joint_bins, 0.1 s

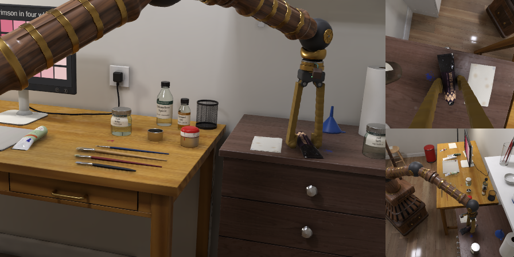R joints -7 58 51 0 71 -57, 1165 142 71, 0 0 -100, -90 43 0, 52. Camera 124 -919 490, 50 82 -26, 86 -51 5

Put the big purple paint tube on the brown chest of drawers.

128 128 128 128 128 128 72
